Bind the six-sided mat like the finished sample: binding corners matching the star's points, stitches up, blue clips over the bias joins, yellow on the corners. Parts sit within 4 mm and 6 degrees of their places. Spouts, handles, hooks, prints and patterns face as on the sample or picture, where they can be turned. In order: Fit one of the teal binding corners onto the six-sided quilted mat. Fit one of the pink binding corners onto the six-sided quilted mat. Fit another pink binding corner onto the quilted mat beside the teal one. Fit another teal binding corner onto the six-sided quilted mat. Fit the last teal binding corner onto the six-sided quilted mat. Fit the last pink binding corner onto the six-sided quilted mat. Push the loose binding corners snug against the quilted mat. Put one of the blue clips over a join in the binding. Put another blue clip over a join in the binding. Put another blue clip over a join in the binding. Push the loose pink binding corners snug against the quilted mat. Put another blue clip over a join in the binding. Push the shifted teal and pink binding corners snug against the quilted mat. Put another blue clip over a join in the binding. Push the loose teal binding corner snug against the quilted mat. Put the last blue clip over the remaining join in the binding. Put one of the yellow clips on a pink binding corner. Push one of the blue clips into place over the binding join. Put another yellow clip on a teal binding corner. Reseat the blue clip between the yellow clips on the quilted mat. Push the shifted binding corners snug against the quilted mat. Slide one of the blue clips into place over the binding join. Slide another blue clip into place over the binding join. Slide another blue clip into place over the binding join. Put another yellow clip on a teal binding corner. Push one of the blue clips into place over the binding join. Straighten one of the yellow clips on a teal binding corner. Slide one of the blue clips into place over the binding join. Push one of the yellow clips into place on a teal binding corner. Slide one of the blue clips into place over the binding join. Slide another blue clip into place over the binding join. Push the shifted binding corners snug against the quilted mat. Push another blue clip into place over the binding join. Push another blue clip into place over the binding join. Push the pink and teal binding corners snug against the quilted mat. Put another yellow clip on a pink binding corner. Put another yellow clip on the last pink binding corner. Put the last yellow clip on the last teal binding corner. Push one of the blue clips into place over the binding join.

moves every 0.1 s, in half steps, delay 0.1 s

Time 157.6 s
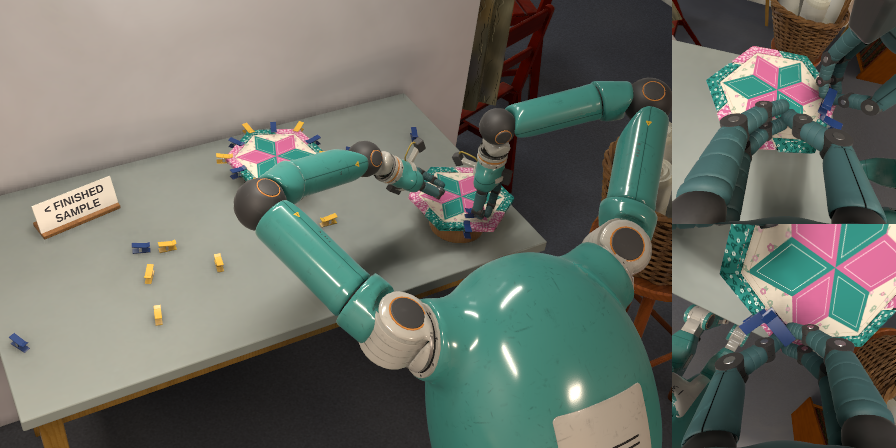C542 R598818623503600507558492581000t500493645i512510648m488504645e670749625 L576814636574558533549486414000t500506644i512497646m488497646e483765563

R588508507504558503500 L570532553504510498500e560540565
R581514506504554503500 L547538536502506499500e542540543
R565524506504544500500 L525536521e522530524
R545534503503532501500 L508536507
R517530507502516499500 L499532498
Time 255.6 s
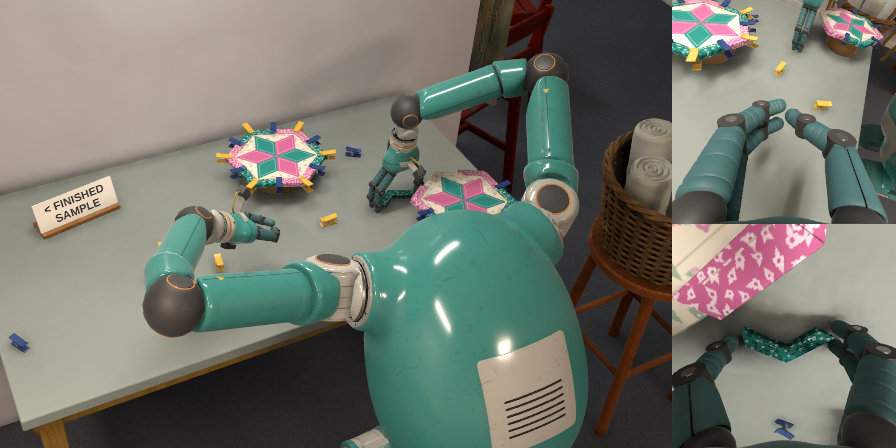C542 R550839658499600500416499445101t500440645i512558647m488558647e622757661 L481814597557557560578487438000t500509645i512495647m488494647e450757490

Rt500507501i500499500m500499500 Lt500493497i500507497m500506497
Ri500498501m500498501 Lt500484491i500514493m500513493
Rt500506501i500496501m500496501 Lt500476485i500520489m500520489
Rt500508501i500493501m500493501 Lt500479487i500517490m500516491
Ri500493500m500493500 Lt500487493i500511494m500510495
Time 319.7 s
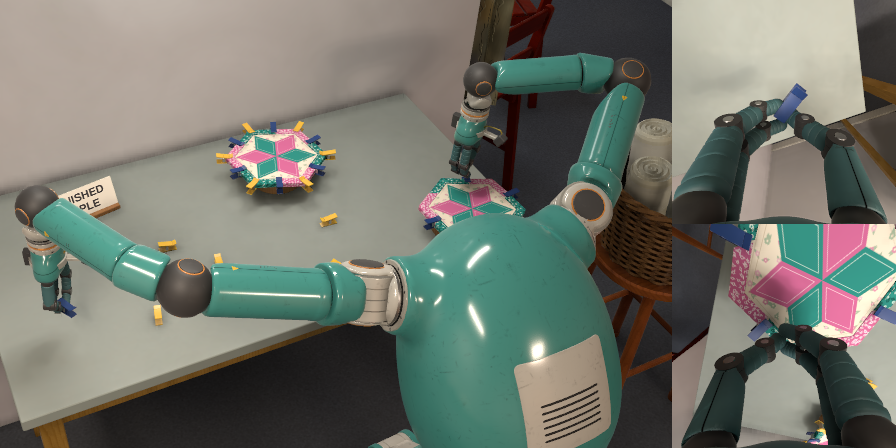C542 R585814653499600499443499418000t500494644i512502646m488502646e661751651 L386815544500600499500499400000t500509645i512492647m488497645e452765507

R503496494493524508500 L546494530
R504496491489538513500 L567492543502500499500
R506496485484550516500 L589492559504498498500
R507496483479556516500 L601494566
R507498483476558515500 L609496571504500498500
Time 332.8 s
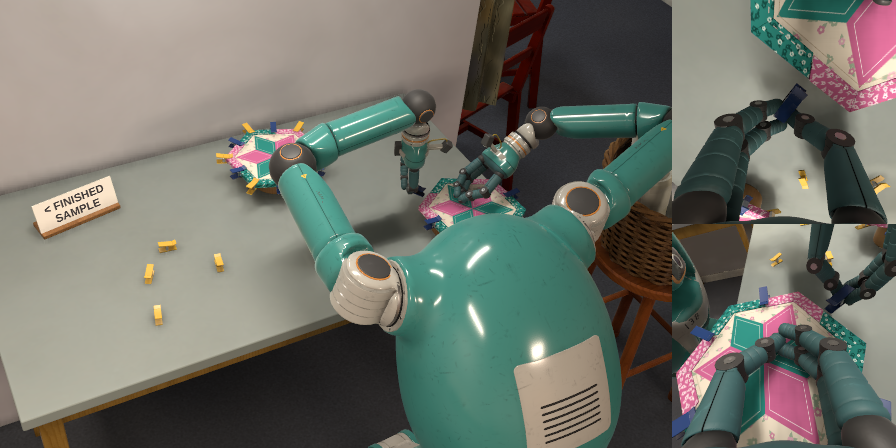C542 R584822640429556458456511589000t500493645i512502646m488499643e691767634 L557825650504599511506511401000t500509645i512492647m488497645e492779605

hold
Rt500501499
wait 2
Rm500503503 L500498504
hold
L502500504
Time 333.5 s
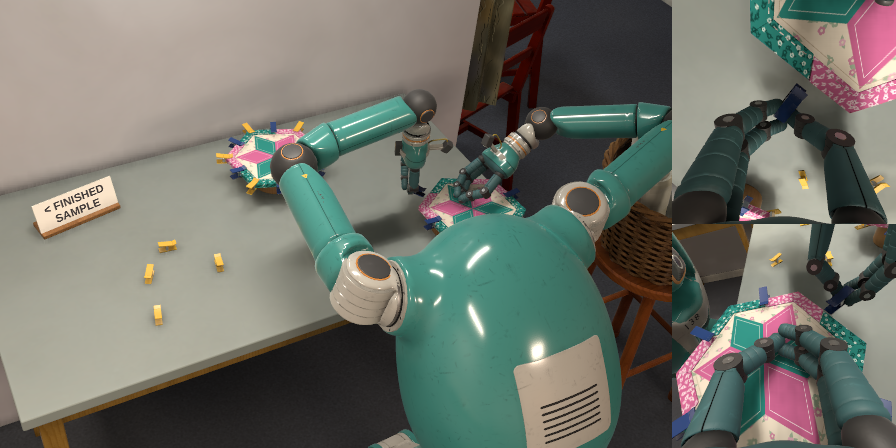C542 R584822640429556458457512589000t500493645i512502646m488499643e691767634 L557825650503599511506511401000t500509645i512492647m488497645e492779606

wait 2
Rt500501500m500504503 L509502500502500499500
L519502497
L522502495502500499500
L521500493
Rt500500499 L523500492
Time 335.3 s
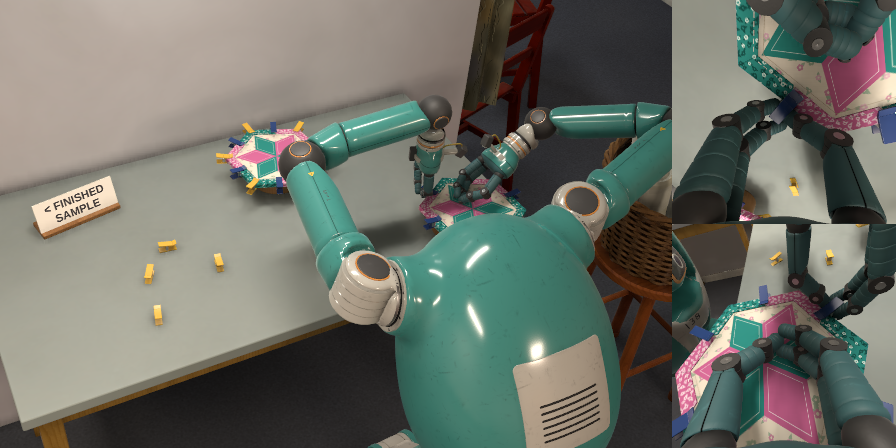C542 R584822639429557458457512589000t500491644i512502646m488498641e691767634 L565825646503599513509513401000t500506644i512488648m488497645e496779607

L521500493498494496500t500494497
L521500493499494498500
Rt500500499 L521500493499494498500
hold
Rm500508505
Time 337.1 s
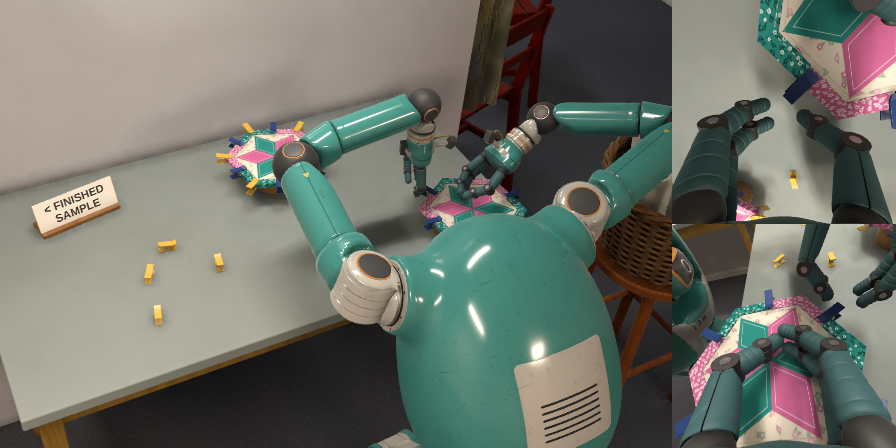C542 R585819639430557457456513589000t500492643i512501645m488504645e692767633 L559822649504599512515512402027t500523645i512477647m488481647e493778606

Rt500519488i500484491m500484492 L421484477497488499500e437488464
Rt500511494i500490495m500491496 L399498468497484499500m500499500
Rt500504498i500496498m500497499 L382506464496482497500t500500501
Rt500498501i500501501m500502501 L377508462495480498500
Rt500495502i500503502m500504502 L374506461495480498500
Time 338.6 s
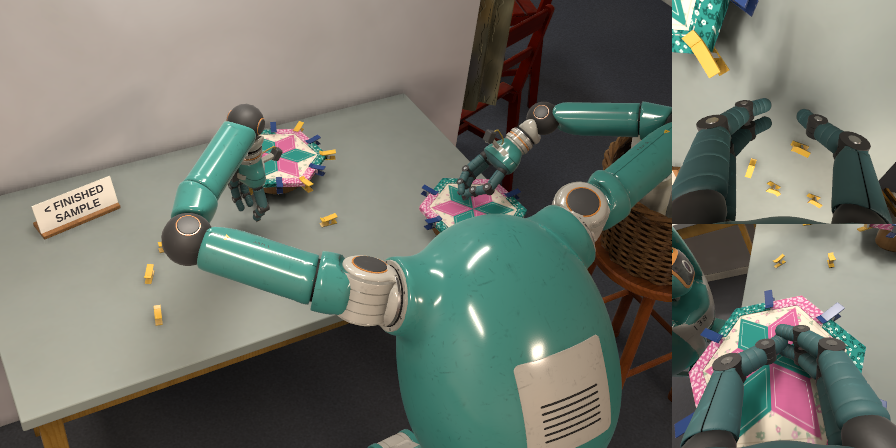C542 R585819639430557457456513589000t500495642i512500645m488500644e692768633 L463823621503600504563501423028t500523646i512478647m488479647e446778546

Rt500495502m500504502 L378514464496480502500
Ri500503501 L375518463496480502500e497494461
Ri500501501 L378518464496480502500
Rt500504499i500497499m500497499 L392520468496482502500
Rt500515493i500489495m500488494 L412522472496486502500
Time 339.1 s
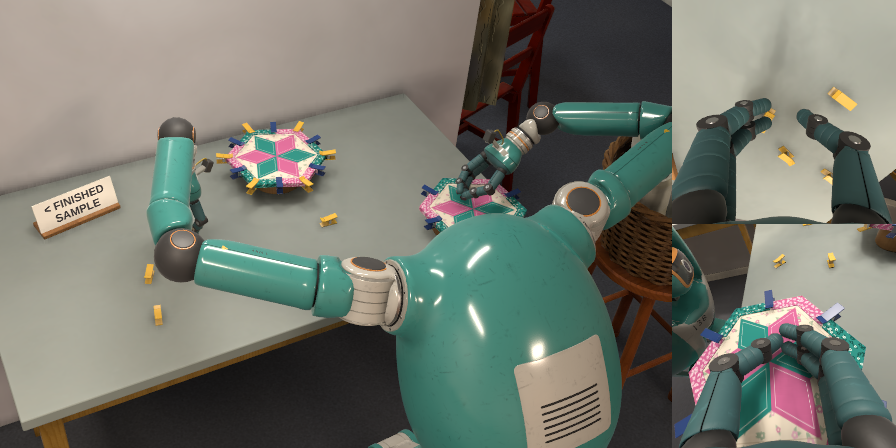C542 R585819639430557457456513589000t500491643i512503646m488504646e692767633 L434827612502600501575499434028t500523646i512478647m488479647e445777539

Rt500524486i500481489m500481489 L442520481499492503500
Rt500520488i500484491m500484491 L470516491501496502500
Rt500512494i500490495m500490495 L489510497
Rt500505498i500496498m500496498
Rt500499501i500500501m500501501
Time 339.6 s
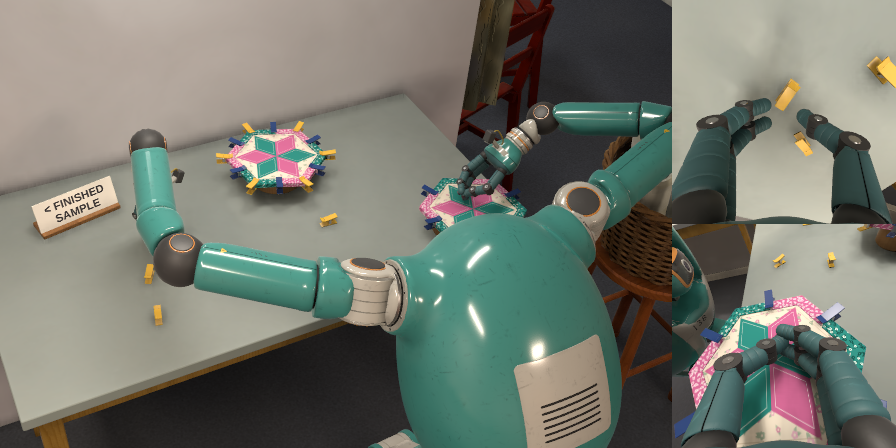C542 R585819639430557457456513589000t500496642i512500645m488500645e692767633 L423831609502600501579499438028t500523646i512478647m488479647e445779537

Rt500495502i500503502m500503502
Ri500503501
Ri500502500
Ri500501500m500501500 L499500498
Rt500504498i500497498m500497498
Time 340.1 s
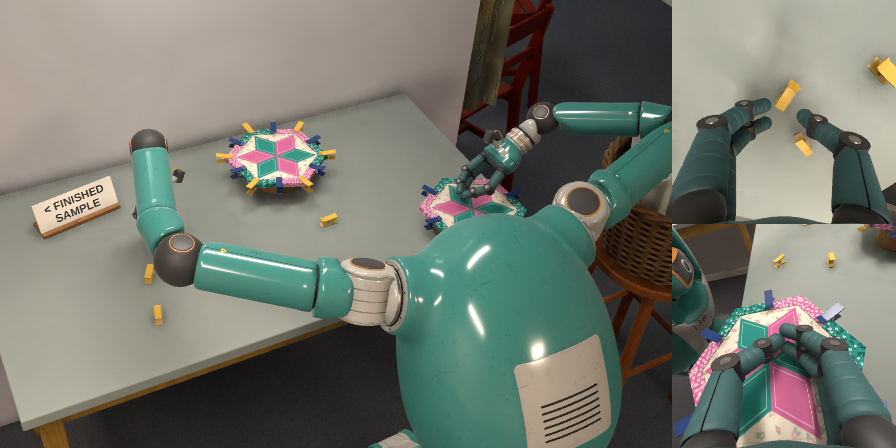C542 R585819639430557457456513589000t500492644i512503646m488503646e692767633 L423831609501600501579499438028t500523646i512478647m488479647e445779537

Rt500514493i500488494m500489494
Rt500523486i500481489m500482489
Rt500520488i500484491m500484491
Rt500512494i500490495m500490495
Rt500504498i500495498m500496498
Rt500498501i500500501m500501501
Rt500495502i500503502m500504502
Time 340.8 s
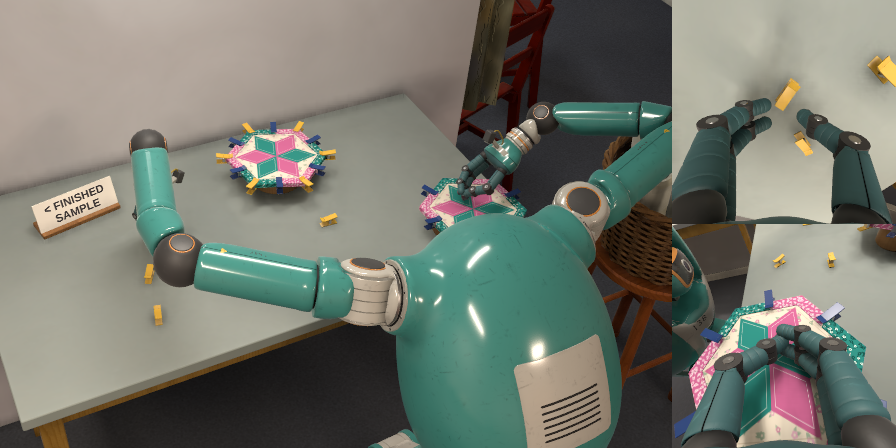C542 R585819639430557457456513589000t500496642i512501645m488501645e692767633 L423831609501600501579499438028t500523646i512478647m488479647e445779537

Ri500503501 L498504501498498501500
Rt500497501 L498510501499494503500
Rm500501500 L498520501499494503500
Rt500503498i500497498m500496498 L497532499
Rt500514493i500488494m500488494 L499534498
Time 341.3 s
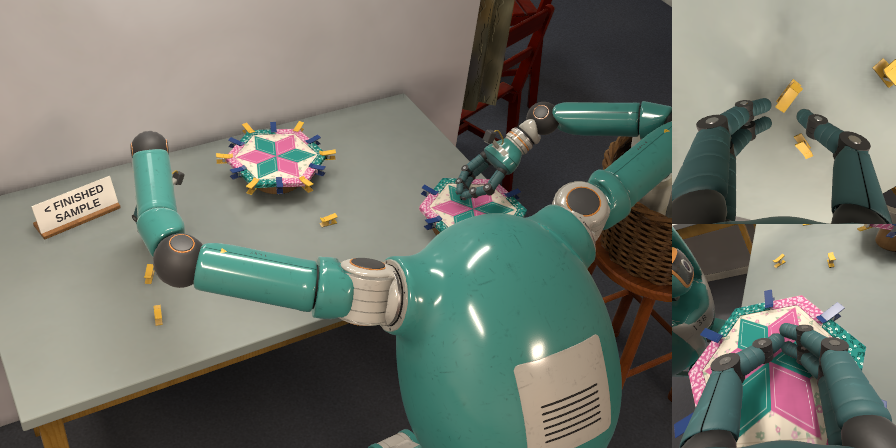C542 R585819639430557457456513589000t500492644i512504646m488504646e692767633 L422833609500600500581500441028t500523646i512478647m488479647e445779537

Rt500523486i500481489m500481489 L500526500
Rt500520488i500484491m500484491 L500514500
Rt500512494i500490495m500490495
Rt500505498i500496498m500496498 L500502500
Rt500499501i500501501m500501501
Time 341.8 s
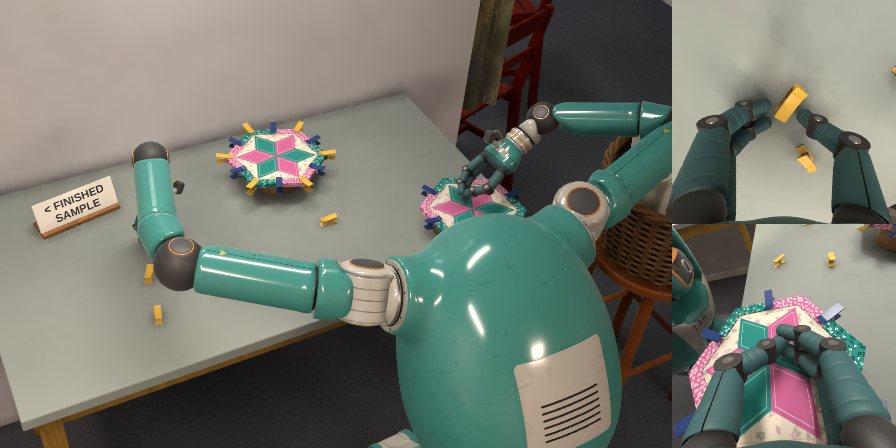C542 R585819639430557457456513589000t500497641i512500644m488500644e692767633 L422839609500600500581500441028t500523646i512478647m488479647e445781537

Rt500495502i500503502m500503502
Ri500503501
hold
Ri500501500m500501500 Lt500494500i500505500m500505500
Rt500506497i500495497m500496497 L500500500500502500500
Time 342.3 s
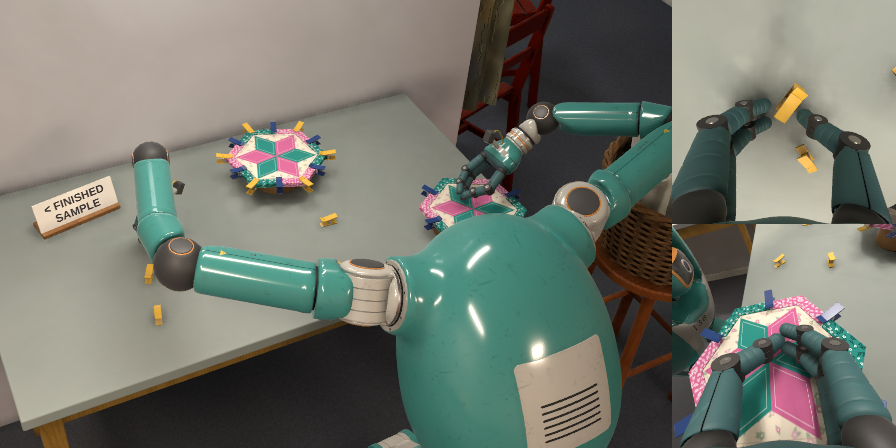C542 R585819639430557457456513589000t500492643i512504646m488503646e692767633 L422839609500600500581500441026t500522646i512479647m488479647e445781537

Rt500516491i500487493m500487493 L501500502t500494500m500505500
Rt500524485i500481489m500481489 Lt500494500i500505500m500505500
Rt500518489i500485492m500485492 Lt500494500i500505500m500505500
Rt500510495i500491496m500492496 Lt500494500i500505500m500505500
Rt500502499i500497499m500497499 Lt500494500i500505500m500505500
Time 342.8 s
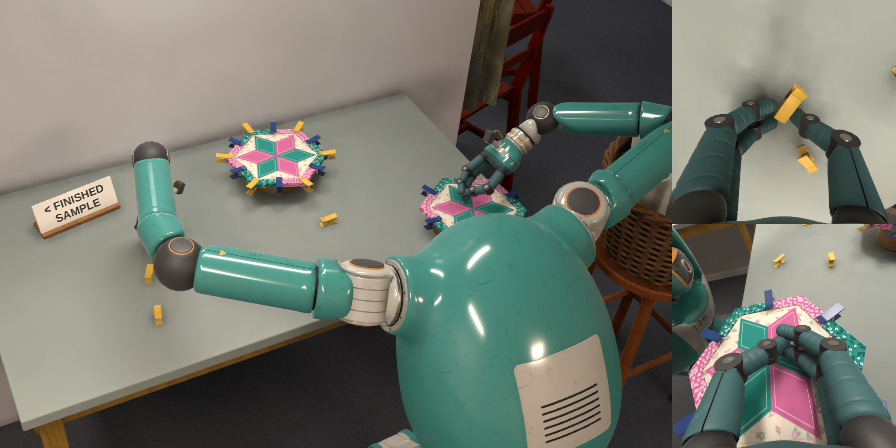C542 R585819639430557457456513589000t500498641i512500644m488500644e692767633 L422839609500600500580500440011t500513646i512485647m488486647e445781537

Rt500496502i500502501m500502501 Lt500494500i500505500m500505500
Rt500494502i500503501m500504501 Lt500494500i500505500m500505500
Ri500503501 Li500505500m500505500
Ri500502501m500503501 Lt500498499i500502499m500503500
Rm500501501 Lt500496498i500504498m500502499
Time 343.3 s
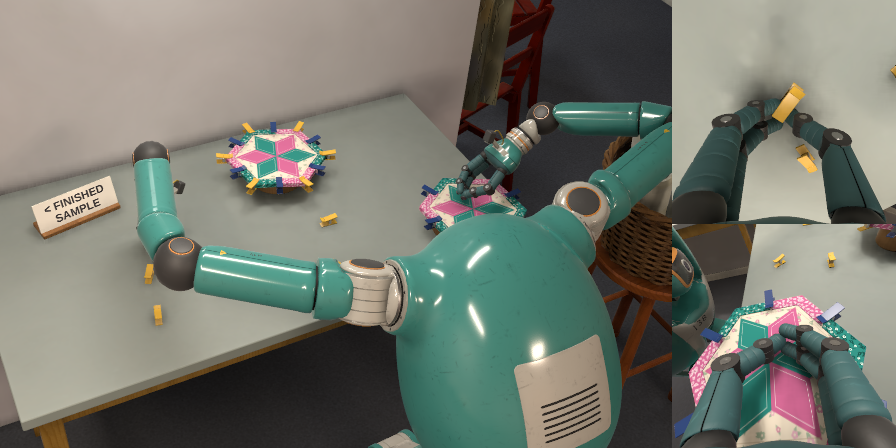C542 R585819639430557457456513589000t500493643i512503646m488503646e692767633 L423839609500600500580500440000t500508647i512489648m488493647e445781537

Rt500506498i500495498m500495498 Lt500494496i500506497m500502498
Rt500517492i500487493m500486493 Lt500494497
Rt500524486i500481489m500480489 Lt500494498i500507498m500502499
Rt500518490i500485492m500486492
Rt500510495i500491496m500492496
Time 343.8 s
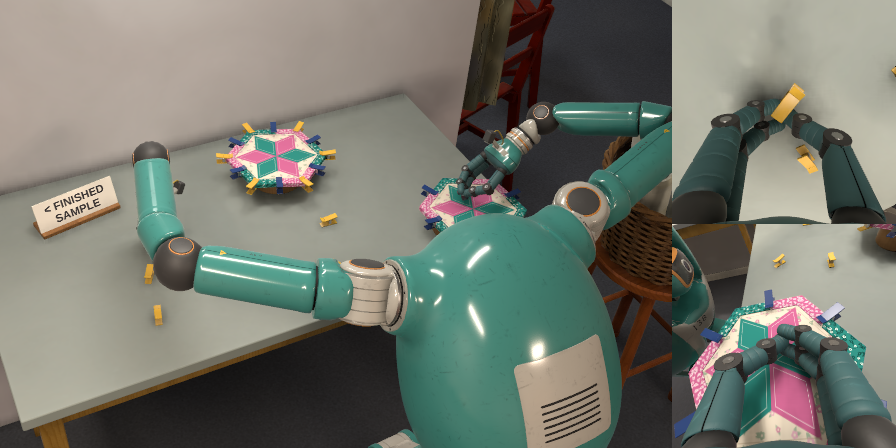C542 R585819639430557457456513589000t500498641i512500644m488500644e692767633 L422839609500600500580500440000t500506645i512489647m488495645e445781537

Rt500502499i500497499m500497499
Rt500496502i500502501m500502501 L500500500
Rt500495502i500503501m500503501 L500490500
Rt500496501m500503501 L502478499
L513470502500502500500
L532470505t500496498i500508497
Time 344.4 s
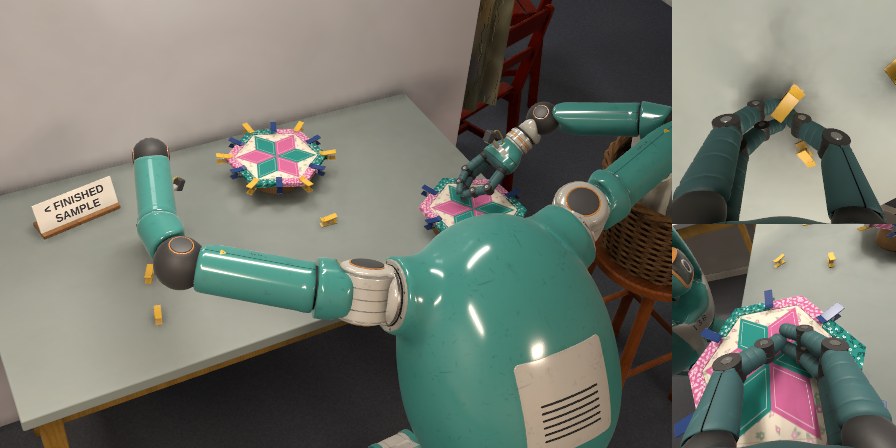C542 R585819639430557457456513589000t500493643i512504646m488504646e692767633 L424835609500600500580500440000t500506646i512489648m488495645e445780537

Rt500503499i500497499m500497499 L561472512501504502500e502482492
Rt500514493i500488494m500489494 L586476517503508501500
Rt500523486i500481489m500481489 L606478520502508499500
Rt500519489i500484491m500484491 L616480521502508499500
Rt500511494i500490495m500490495 L619482522504510500500
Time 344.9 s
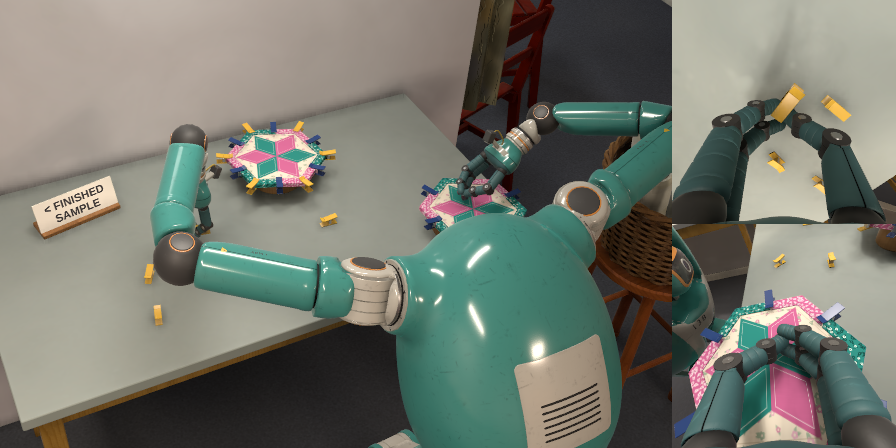C542 R585819639430557457456513589000t500498641i512500644m488500644e692767633 L447829613499600502576502435000t500506645i512489648m488495645e445777538

Rt500504498i500496498m500496498 L619484522504510500500
Rt500498501i500500501m500501501e500502500 L619484522502510499500e504498541
Rt500494503i500503502m500503502 L622486523502510499500e508496553
Rt500495502m500503501 L622488523502510499500
L622490523504510500500
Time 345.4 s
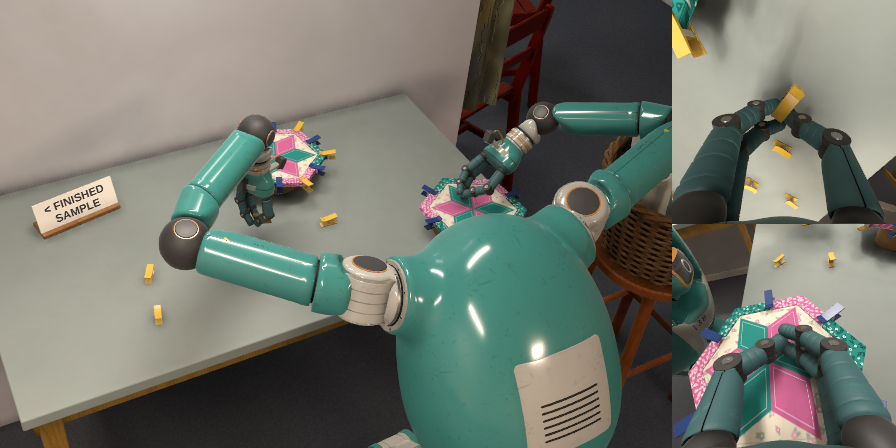C542 R585819639430557457456513589000t500495642i512502646m488503646e692767633 L476825618499600505570504429000t500506645i512489648m488495645e446777546

L622492523504508500500
Ri500501500 L622492523503508501500
Rt500509496i500493496m500492497 L622494523503510501500
Rt500519490i500485492m500484492 L622496523503510501500e544496590
Rt500523486i500481489m500481489 L619496522504510500500i500509496
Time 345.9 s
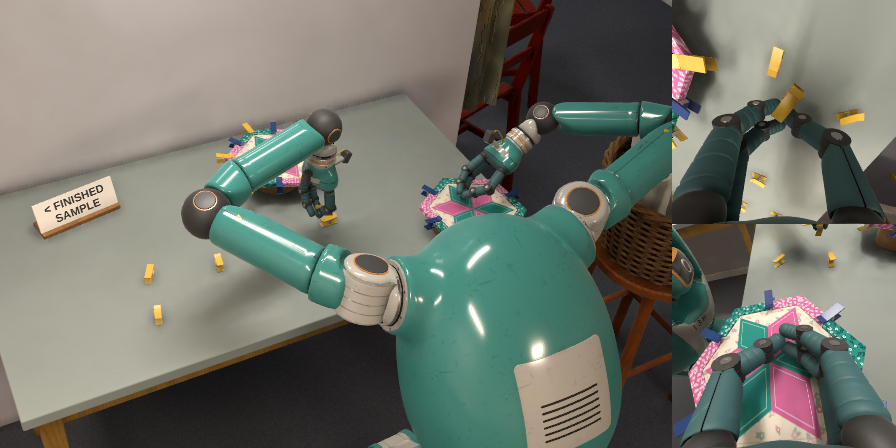C542 R585819639430557457456513589000t500495642i512501645m488502645e692767633 L512823625498600508563508423000t500506645i512489648m488495645e456778573

Rt500516491i500487493m500487493 L619498522504510500500
Rt500508495i500493496m500493496 L619502522503510501500
R500502500t500501499i500498499m500498499 L618506520503508501500
R501510497t500495502i500503501m500503501 L603510517503506501500
R501520493t500495502i500503502m500503502 L585514513502506499500
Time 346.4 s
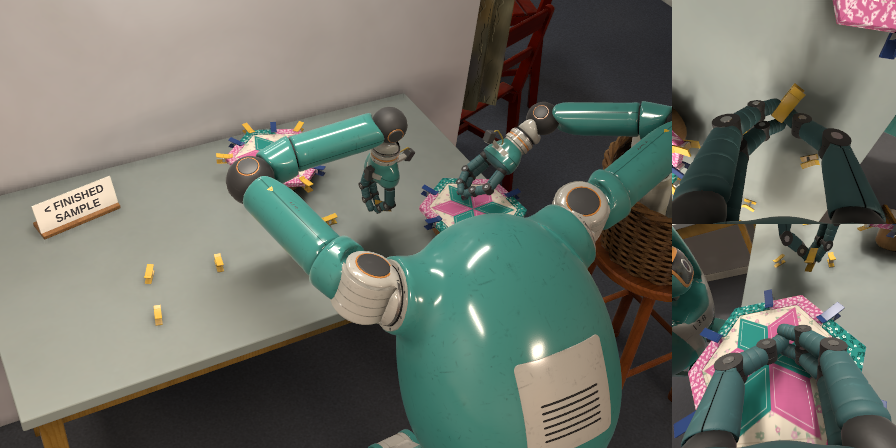C542 R585819639430557457456513589000t500496641i512501645m488501645e692767633 L541823630498599511557511419000t500506645i512489647m488495645e472778592

R499528494i500503501 L557514508502504499500
R499532498 L533512503
R503532496i500501500 L514506501
Ri500499500m500505503 L504502503
Rt500499500m500506504
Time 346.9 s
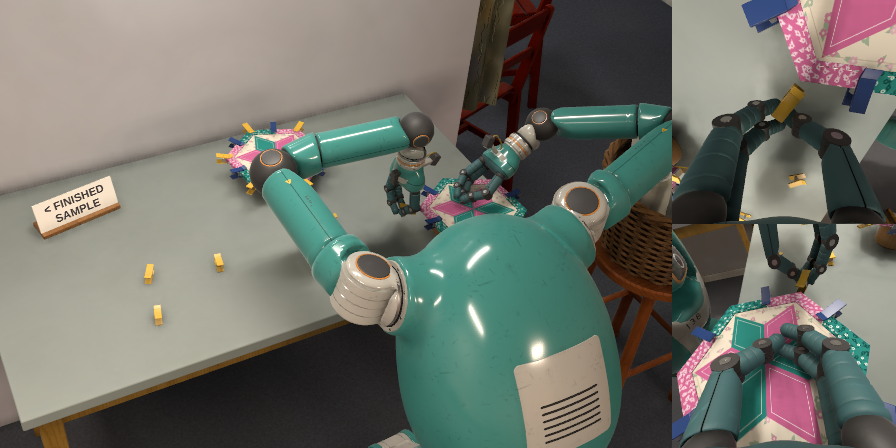C542 R585822639429556458457512589000t500492643i512504646m488499643e692768633 L551826631498599512555511418000t500506645i512489647m488495645e482779600

hold
L501500502
Ri500499499
L502500504
Rt500499500m500507504
Ri500499500
hold
R506528494t500499501
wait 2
L505500504
L510500506502498499500e509492504
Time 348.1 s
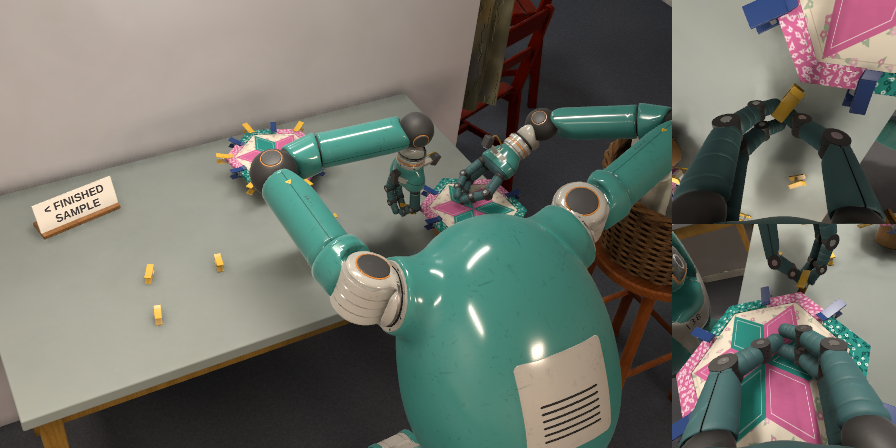C542 R584822639429556458457512589000t500491643i512502646m488499642e692768633 L552826631498599512555511418000t500506645i512489647m488495645e483779601

L516500505
L522500502
L526500502
L529500503
L531500503
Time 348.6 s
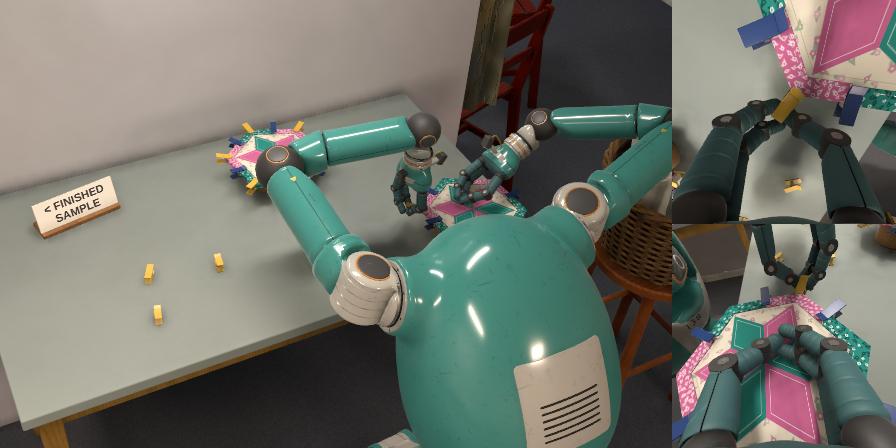C542 R584822639429556458457512589000t500491643i512502646m488499642e692768633 L556826631498599513556512418000t500506645i512489647m488495645e486778602

L534500504t500498499i500509496
L522500502
hold
hold
Lt500496498i500509497
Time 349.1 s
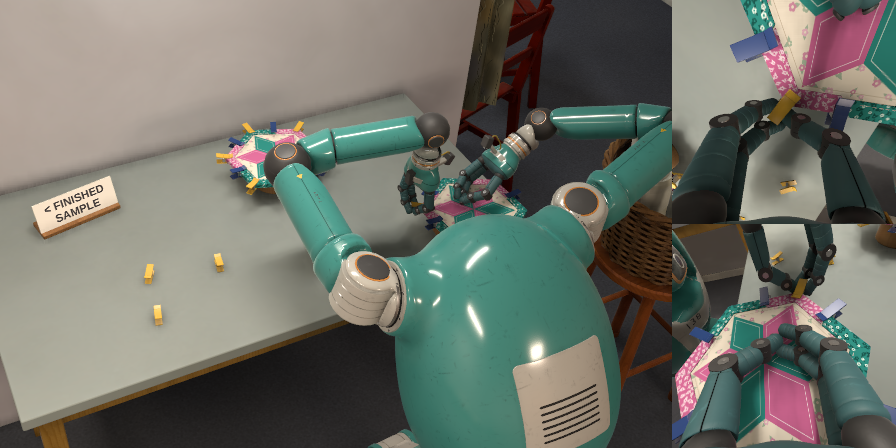C542 R584822639429557458457512589000t500490643i512502646m488498641e692768633 L559826631497599513557512419000t500504645i512487648m488495645e489778604

hold
hold
L511500503t500502500i500505498m500497500
L508500502t500512501i500498499m500489501
L504500503t500518501i500493499m500484501
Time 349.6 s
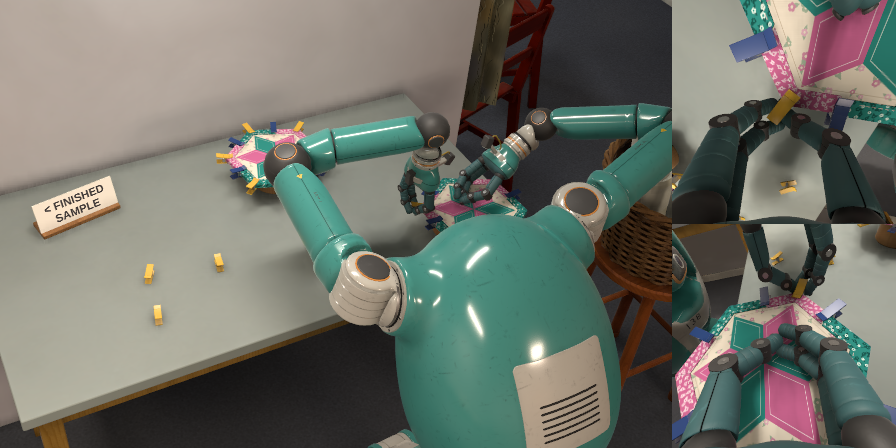C542 R584822639429557458457512589000t500490643i512502646m488498641e692768633 L559826631498599513557512418001t500507645i512485648m488492645e489778604

L497500504t500518501i500493499m500485501
L485502501t500511500i500494499
L476500502t500504500m500496500
L471492502i500499500
L470482500
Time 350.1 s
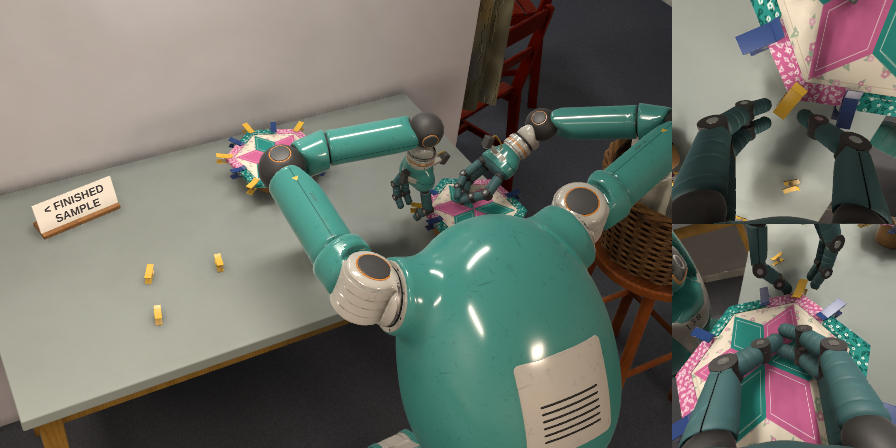C542 R584822639429556458457512589000t500490643i512502646m488499641e692768633 L555825631499599513556512418028t500523645i512478647m488478646e485778602

L482468492497494499500
L498462483496486497500
L507474467494472497500
L512496450491460496500
L515514444488454495500
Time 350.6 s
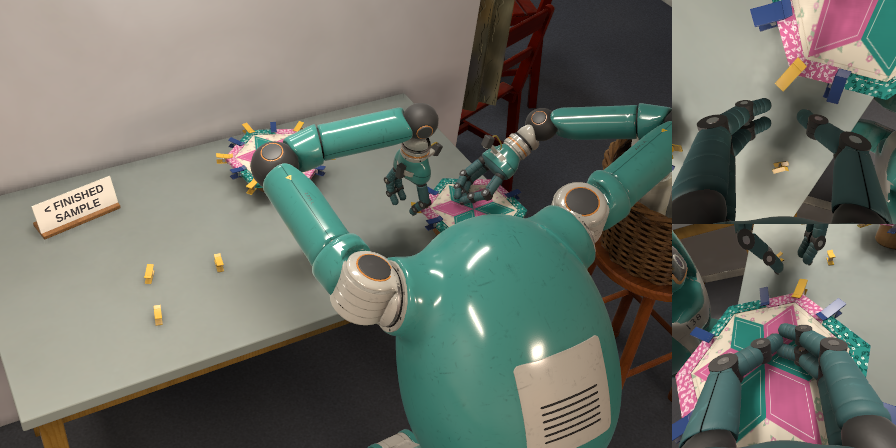C542 R584822639429556458457512589000t500490643i512502646m488499641e692768633 L554819624499600509571507430028t500523646i512478647m488478646e483774600

L516524446486454496500
L517526459489464497500e501504502
L517524477492476498500
L520520496
L520516507497496499500
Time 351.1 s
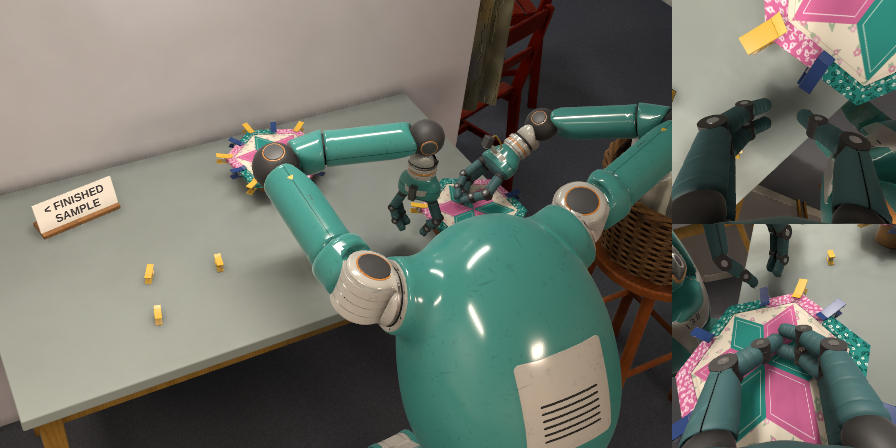C542 R584822639429556458457512589000t500490643i512502646m488499641e692767634 L558824614501600501588500452028t500523646i512478647m488478646e485776601

L512508509
hold
hold
hold
L510498506501496502500
L518498508501492502500
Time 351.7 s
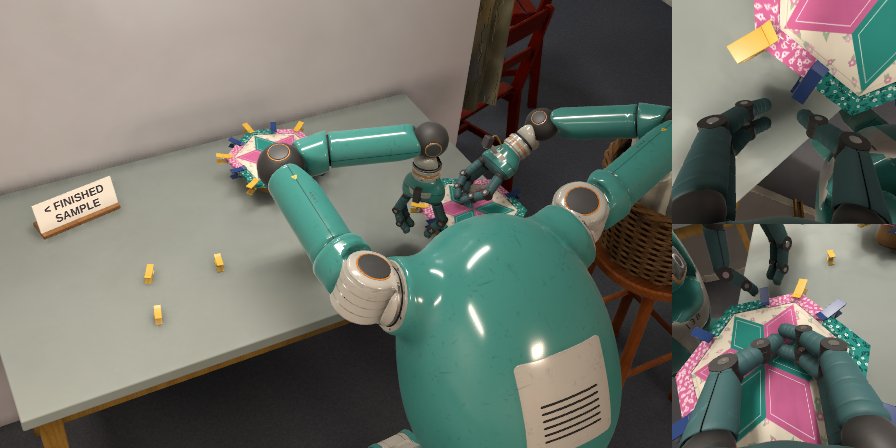C542 R584822639429556458457512589000t500490643i512502646m488499641e692767634 L560825615501600500588500453028t500523646i512478647m488478646e487776602

L523498513
L521500514
L518500513500498500500
L516502512
L512502509
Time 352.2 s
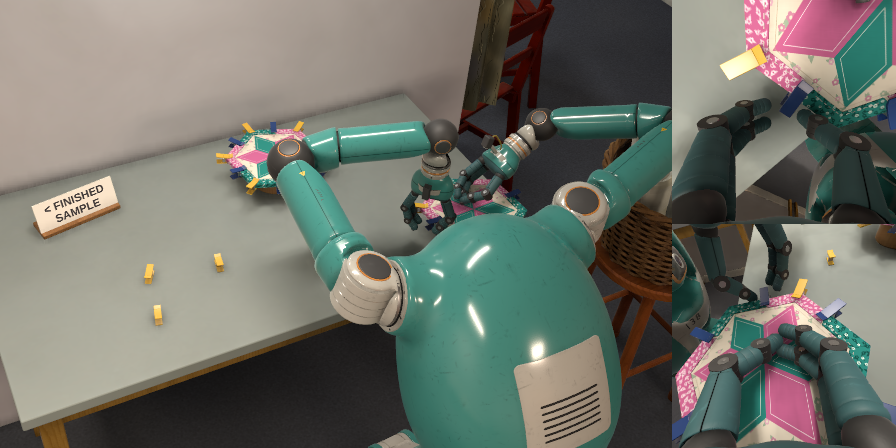C542 R584822639429557458457512589000t500490643i512502646m488499641e692767634 L564825617500600501590500456027t500522645i512478647m488478646e492776605

L507500508500500500500
Lt500503501
hold
Lt500498501i500505500m500504500
Lt500496501m500505500
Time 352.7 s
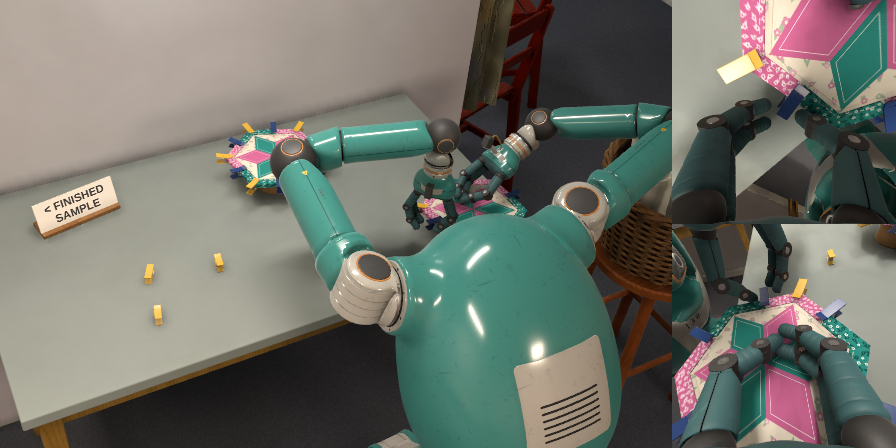C542 R584822639429557458457512589000t500490643i512502646m488499641e692767634 L565825618500600500590500456025t500520645i512479647m488478646e492776605

Li500506500
Rm500507505 Lt500495500i500506500m500505500
Lt500495500i500506500m500505500
L502502504t500495500i500506500m500505500
Lt500495500i500506500m500505500
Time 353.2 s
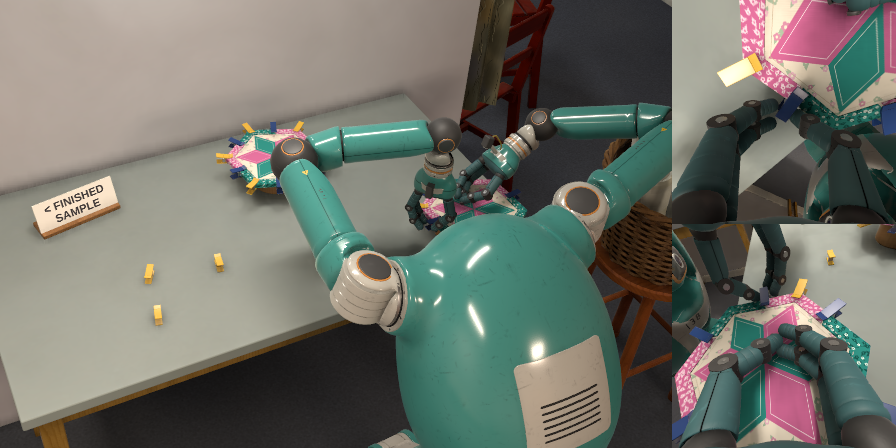C542 R584822639429556458457512589000t500490643i512502646m488499641e692767634 L565825618500600501590500456009t500513646i512487647m488486647e492776605

Lt500495500i500506500m500505500
Rt500501500 Lt500495500i500506500m500505500
Lt500500499i500501499m500505500
Lt500501499m500505500
Lt500498499i500504498m500502500
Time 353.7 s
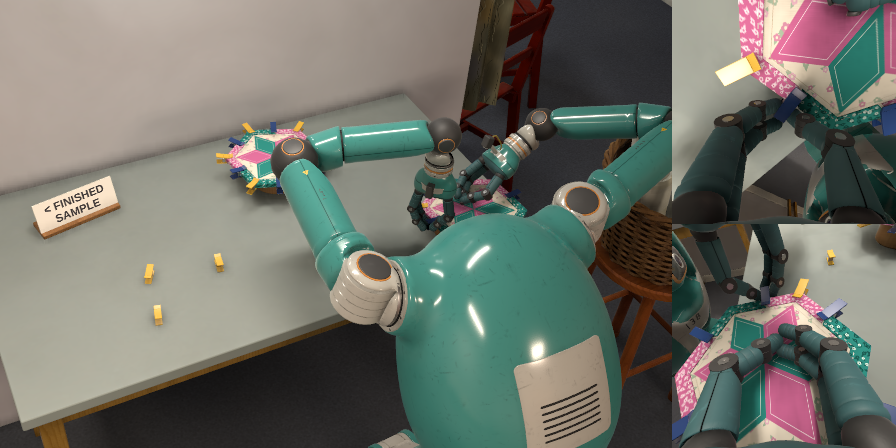C542 R584822639429556458457512589000t500491643i512502646m488499641e692767634 L565825618500600501590500456003t500511646i512490647m488493647e492776605

Lt500494498i500506498m500501499
Lt500492497i500507498m500502498
Lt500493498i500507498
Li500508498
hold
Li500508497
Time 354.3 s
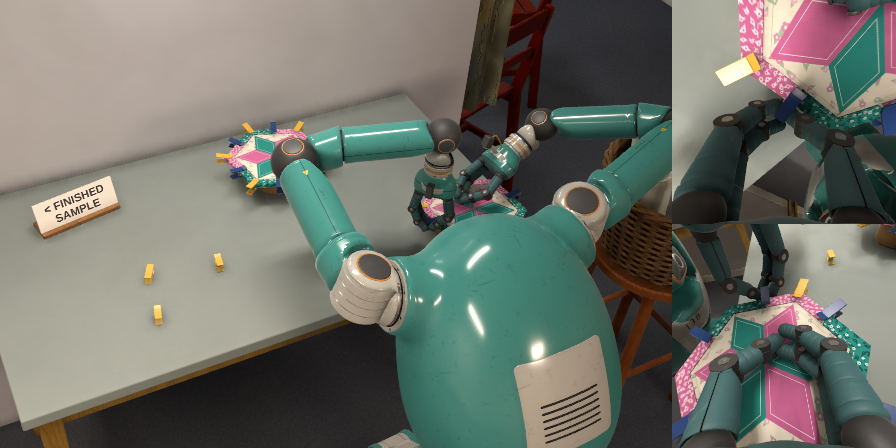C542 R584822639429556458457512589000t500491643i512502646m488499641e692767634 L565825618500600501590501456000t500509646i512490648m488495645e492776605

hold
hold
L504502498t500493497i500509497m500501500
L504502495t500491496i500510496m500502499
hold
L503500501i500511495m500502499
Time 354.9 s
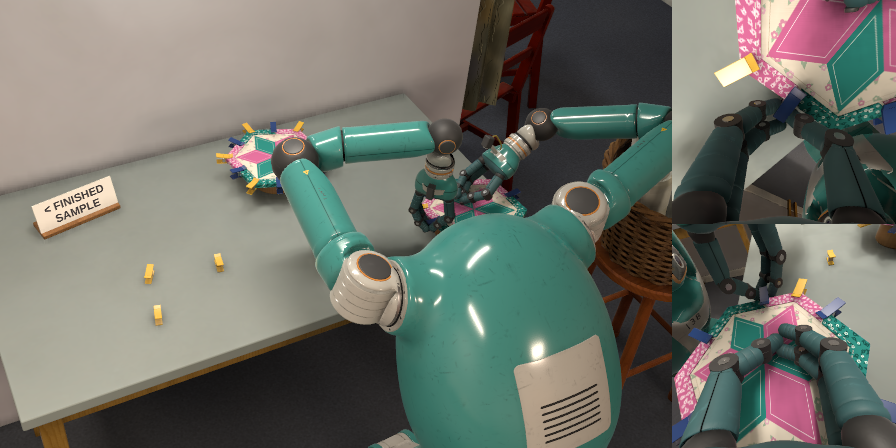C542 R584822639429556458457512589000t500491643i512502646m488499641e692767634 L566825618500600501590501456000t500508646i512490648m488496644e493776605

L503500501
hold
hold
L504500498
L504500495
hold
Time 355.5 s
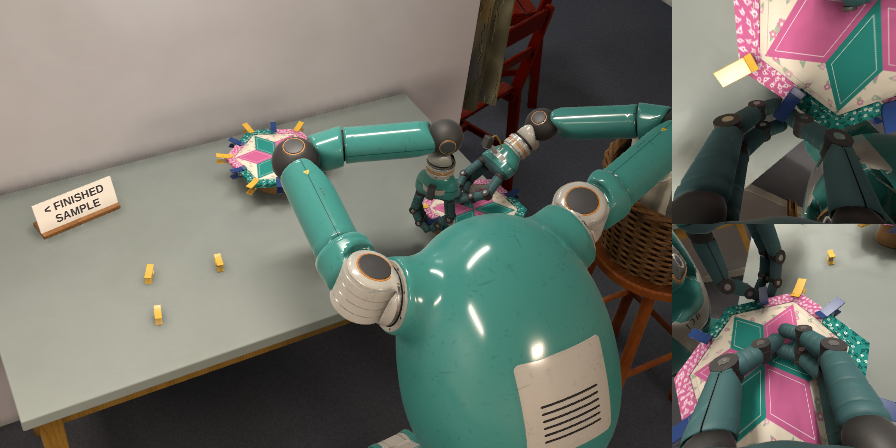C542 R584822639429556458457512589000t500491643i512502646m488498641e692767634 L566825617500600501590501456000t500508645i512489648m488497644e493775606

hold
hold
L502502504499498498500
L501502506
hold
L500500504
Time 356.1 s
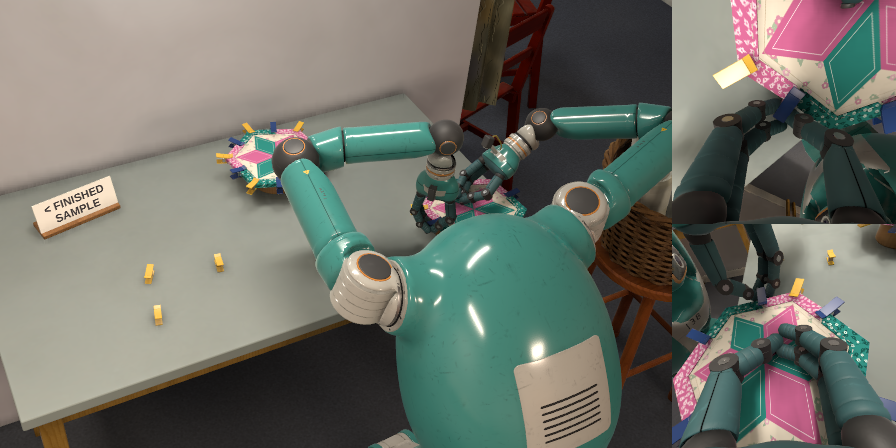C542 R584822639429557458457512589000t500491643i512502646m488499641e692767634 L566825617500600501590500457000t500508645i512490648m488497644e493776606

hold
hold
hold
hold
L500500504
